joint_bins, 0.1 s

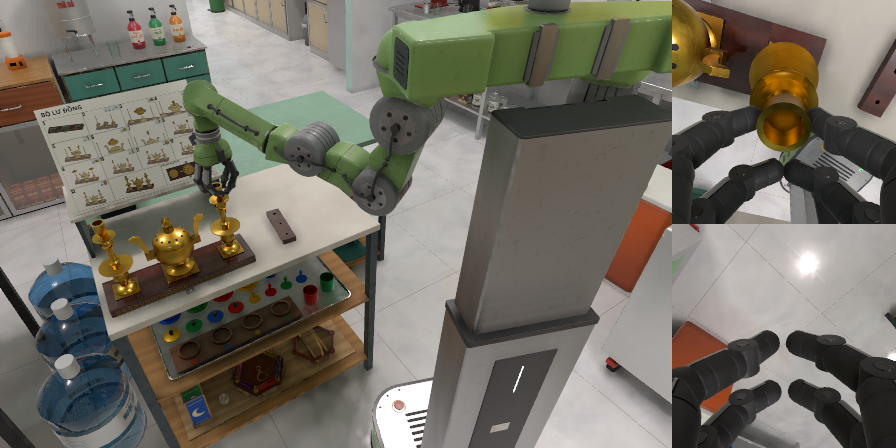R joints 44 -13 50 93 116 158 5, 388 -465 206, 22 -10 -97, 42 91 0, 3, tips 19 -10 146, 18 10 146, -18 10 147, -18 -10 147. L joints 51 15 78 15 127 138 -159, 406 593 251, 0 0 -100, 57 -82 0, 25, tips 19 20 147, 18 -21 147, -18 -7 143, -18 8 143. Torso joints 772. Base. Camera -648 470 901, 78 -14 -61, -20 -98 -3

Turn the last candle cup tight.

128 128 128 128 128 128 128 7 128 128 128 128 128 128 128 128 128 128 128 128 128 128 128 127 128 128 126 56 128 129 128 128 127 128 128 127 128 128 129 128 128 128 128 128
